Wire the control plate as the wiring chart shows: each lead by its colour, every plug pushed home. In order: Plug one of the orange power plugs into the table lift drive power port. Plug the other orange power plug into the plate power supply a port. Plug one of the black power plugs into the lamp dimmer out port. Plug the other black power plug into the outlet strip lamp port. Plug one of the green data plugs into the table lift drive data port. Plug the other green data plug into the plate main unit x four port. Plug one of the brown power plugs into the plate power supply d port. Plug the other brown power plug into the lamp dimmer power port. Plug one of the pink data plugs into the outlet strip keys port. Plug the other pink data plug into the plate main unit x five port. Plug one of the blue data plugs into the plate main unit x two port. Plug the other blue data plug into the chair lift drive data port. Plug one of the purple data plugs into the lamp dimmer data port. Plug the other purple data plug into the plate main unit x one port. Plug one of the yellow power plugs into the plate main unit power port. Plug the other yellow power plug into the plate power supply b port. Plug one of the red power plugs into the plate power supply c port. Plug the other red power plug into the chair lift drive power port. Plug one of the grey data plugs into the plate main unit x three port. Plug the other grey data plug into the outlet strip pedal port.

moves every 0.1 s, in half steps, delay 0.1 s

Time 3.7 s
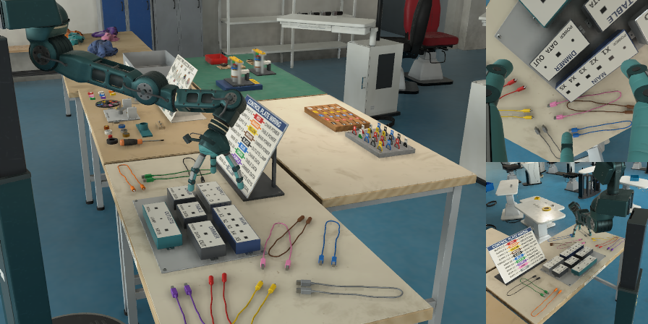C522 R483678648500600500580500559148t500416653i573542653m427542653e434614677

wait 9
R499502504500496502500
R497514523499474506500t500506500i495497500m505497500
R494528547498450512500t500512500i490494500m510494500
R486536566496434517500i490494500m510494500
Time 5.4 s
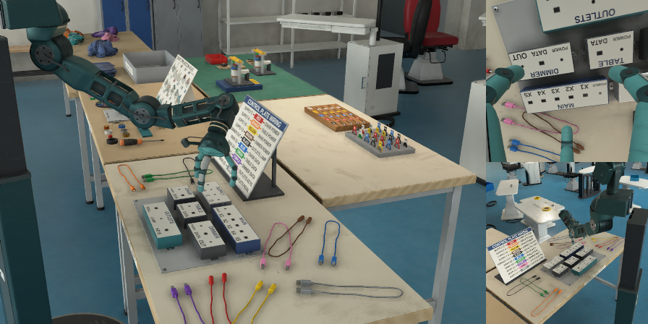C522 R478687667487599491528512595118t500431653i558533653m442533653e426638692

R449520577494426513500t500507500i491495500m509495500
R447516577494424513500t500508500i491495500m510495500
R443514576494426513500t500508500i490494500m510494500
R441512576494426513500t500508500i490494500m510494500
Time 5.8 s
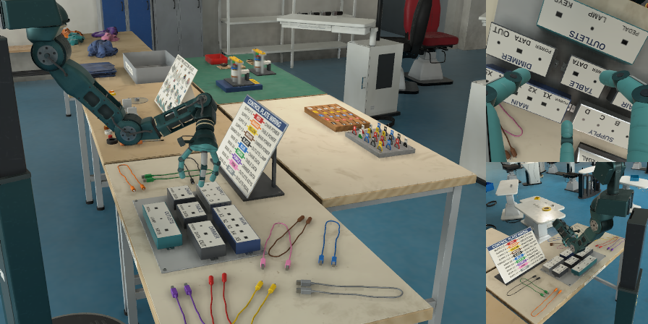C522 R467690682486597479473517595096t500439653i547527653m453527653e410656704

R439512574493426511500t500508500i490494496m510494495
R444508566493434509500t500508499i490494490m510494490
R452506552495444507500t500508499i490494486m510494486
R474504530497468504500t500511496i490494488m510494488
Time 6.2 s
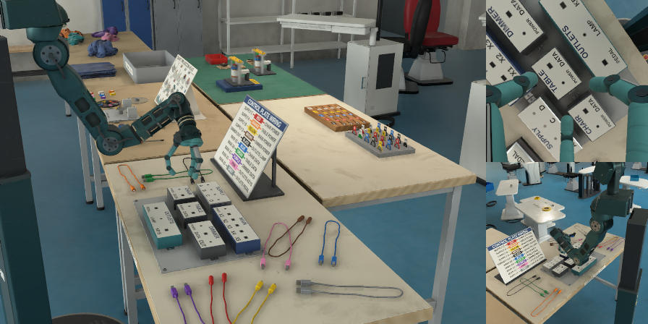C522 R455692697493594468430518569069t500449652i534520647m466519646e391668710

R491502511t500512492i490494493m510494493
R500500502500500502500t500511489i491495497m509495497
R502500500t500512488i492496499m506497499
Rt500510491i495497499m505497499
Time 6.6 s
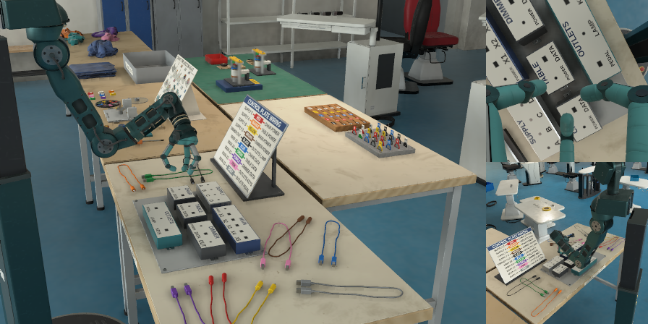C522 R452693699494594466423517561043t500464643i523513637m478513637e386670710

Rt500508495
Rt500506499
Rt500505500
Rt500505500
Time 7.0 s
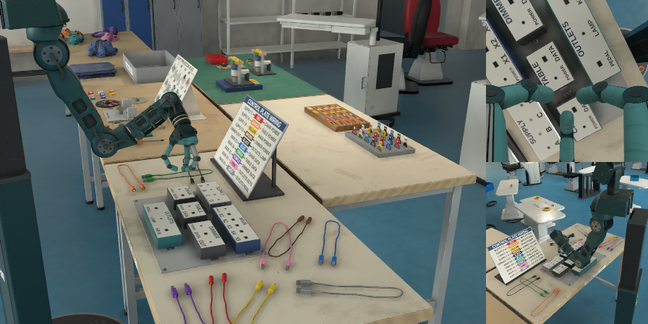C522 R452693699494594466423517561030t500474637i519511637m481511636e386670710

Rt500499499i498499499m502499499
R500500516500492500500t500498500i500500499m500500501
R501500540500482498500t500502500i501500500
R502504564502472498500i501500500
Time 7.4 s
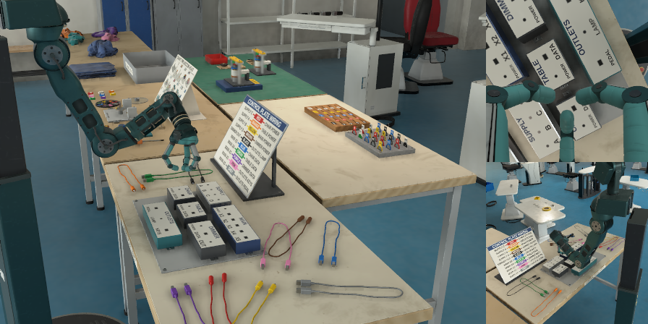C522 R453693701495594466421517559029t500475636i518511636m482510636e386670710

R502506582502466500500t500503500m499500500
R502508598502462500500
R502512611504460498500
R501514617506458497500
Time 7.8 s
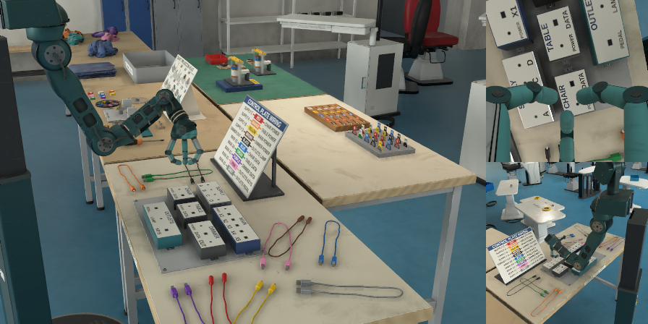C522 R453694720505594467409518537027t500478636i519511636m481511637e383671715

R499514619504458498500
R497512617504460498500
R496510611506462497500
R496510599506464497500
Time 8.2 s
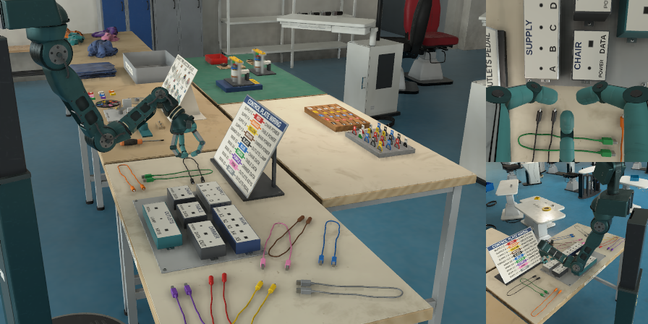C522 R453697745516595472402519509027t500478636i519511636m481511637e381670721

R497508585504470498500
R497506555504480498500
R499502522
hold
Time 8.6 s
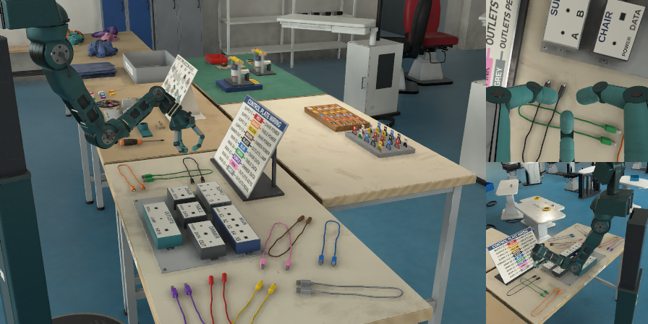C522 R453698760522595477403520491027t500478636i519511636m481511637e380669726

hold
R500500498
hold
R500494500e500494500
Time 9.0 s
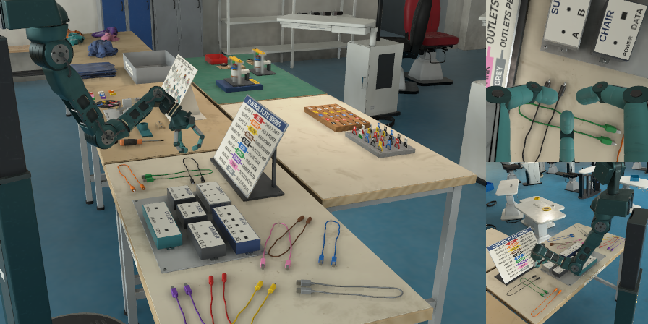C522 R453698760522595478403521491027t500478636i519511636m481511637e380669726

R500480500e500480500
R500462500e500464502
R500450500e502456502
R500446500e502454502
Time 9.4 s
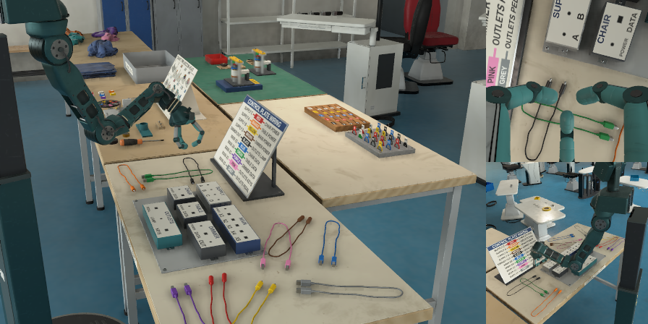C522 R453693760522595478403521491027t500478636i519511636m481511637e380665726

R500450500e502456502
R500458500e500458500
R500462500e500458500
R500470500e498458496
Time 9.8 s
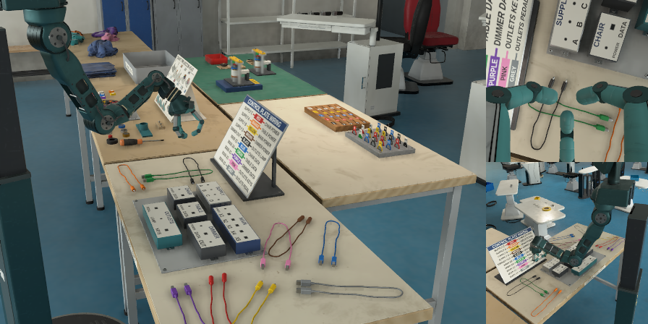C522 R453683760522595478403521491027t500478636i519511636m481511637e380656726

hold
hold
hold
R500498500
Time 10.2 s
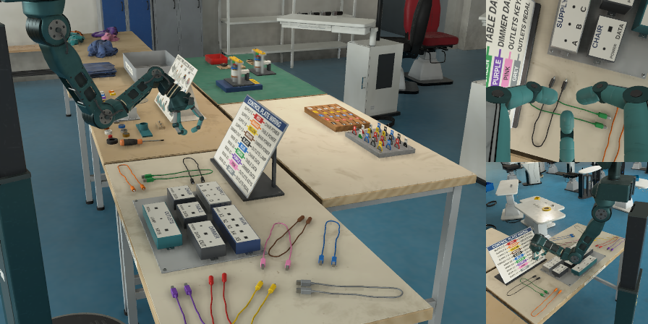C522 R453680760522595478402520492027t500478636i519511636m481511637e380650726

hold
R496502501498498500500
R482514498494494503500
R463530497491488505500
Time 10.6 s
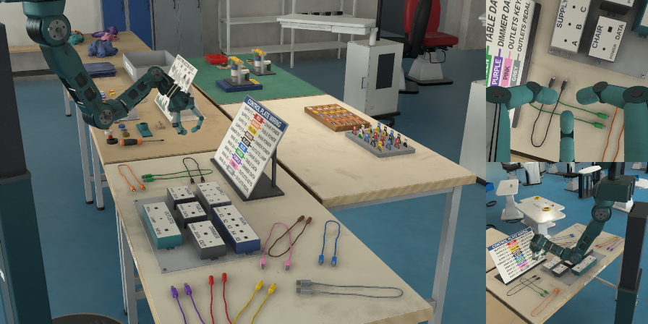C522 R452680760522595477403520490027t500478636i519511636m481511637e380650726

R445546495485480510500
R433556494481474510500
R420566492477470513500
R412572489476466515500
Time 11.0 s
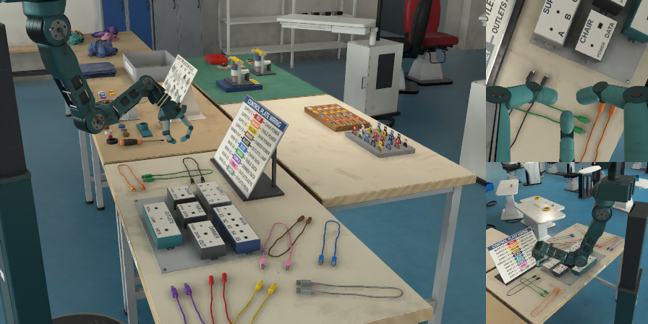C522 R440691758520593469404512474027t500478636i519511636m481511637e373654722

R406576488476462517500
R403576486476462517500
R403576484476462515500
R407576484476462515500
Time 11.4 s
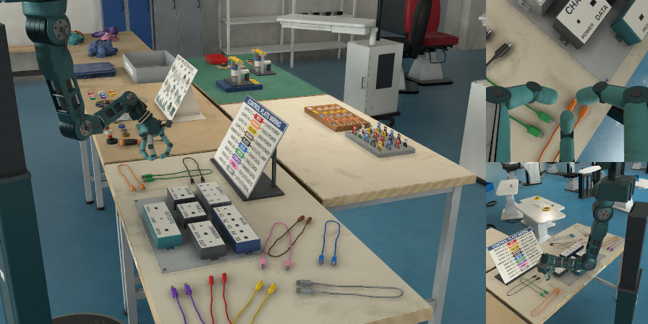C522 R420706755519589458415494448027t500478636i519511636m481511637e363657714

R415570485478464517500
R426562485480468517500
R442552487485472512500
R456542487489478509500
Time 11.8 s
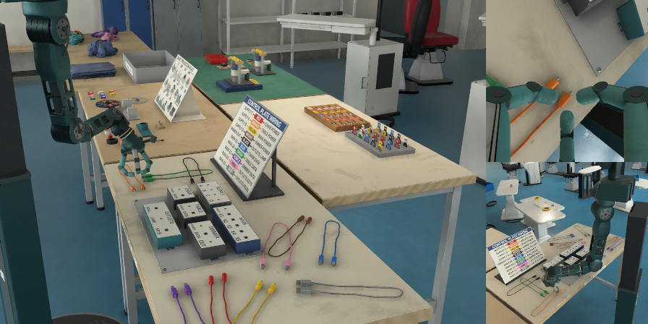C522 R403720752523583449432476431027t500478636i519511636m481511637e357658707

R475524493493488507500
hold
hold
R502498500502500500500
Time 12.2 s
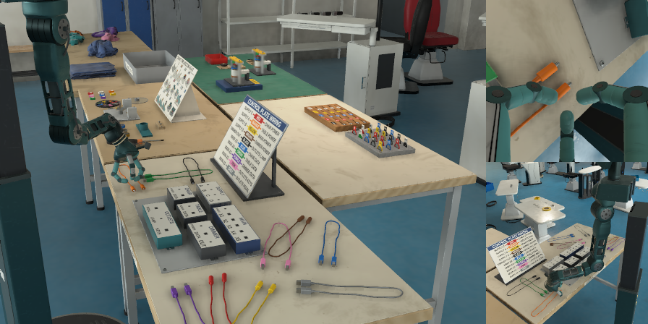C522 R399725750524582447439471427027t500478636i519511636m481511637e356658706

hold
hold
R500516500
R500530502
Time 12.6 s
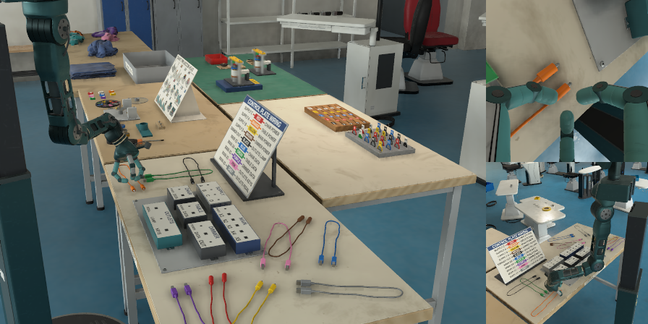C522 R399725750524582448439471426027t500478636i519511636m481511637e356658705

R500530502
R500522502
R500518502
R500516500t500502500i498499500m503498500
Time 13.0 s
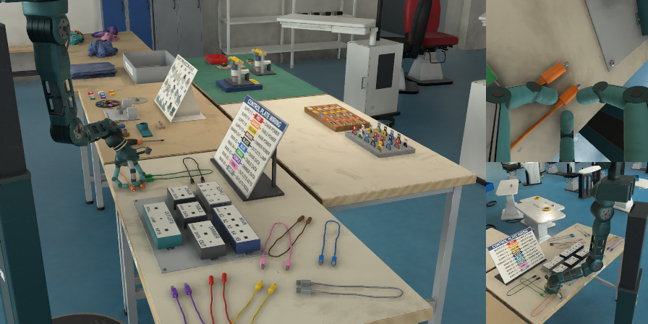C522 R399731751524582448438471427027t500478636i519511636m481511637e357658707

R498512498t500504501i496498501m505497500
R498510498i496498500
Rt500504501i496498500m504497500
Rt500504500i495497500m504497500
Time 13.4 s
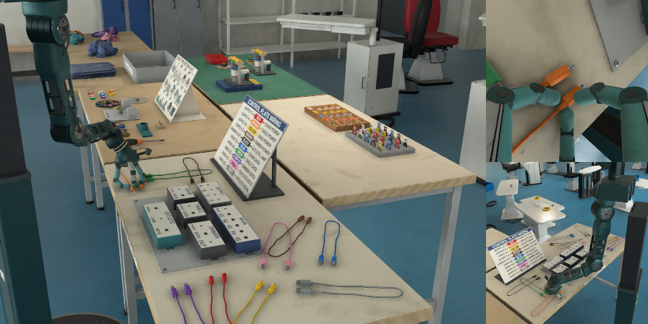C522 R399731751525582449438473426019t500482636i516509637m485509636e357658708

Rt500504500m504498500
Rt500504500i496498500m504498500
R497508492t500504500i499500500m501500500
Rt500504500
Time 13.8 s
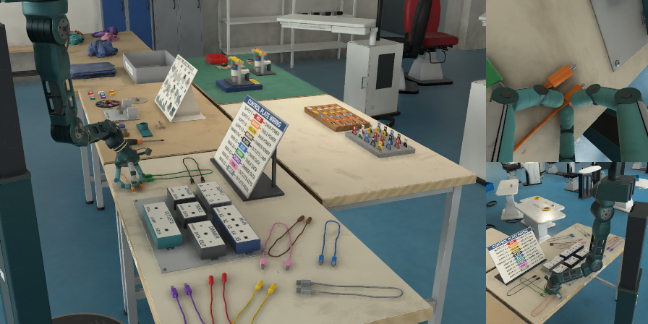C522 R399732751525582449438473426010t500487636i512507637m489506637e357658708

Rt500504500
Rt500499500
Rt500502499i496498498m504498498
Rt500502498i495497497m505497497
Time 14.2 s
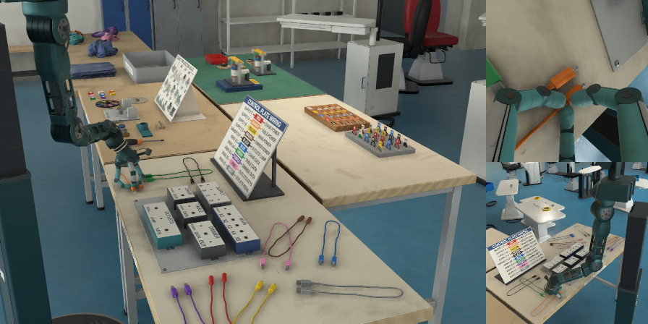C522 R399732751525582449439472426009t500489636i512507636m489506636e357658708

R497508494
Rt500503498i496497498m505497497
R499510494i496498499m506497496
R499512494t500504498i496498499m507496496
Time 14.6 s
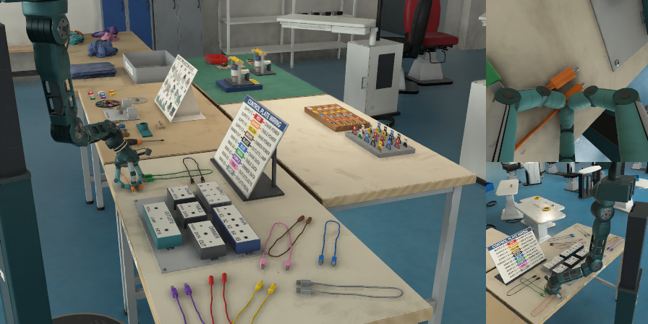C522 R399732751524582449438472426006t500489636i509505633m490506636e357658708

R499514494t500504497i496498499m507496495
hold
R499514494t500506496i497498499m508495494
Ri497498499
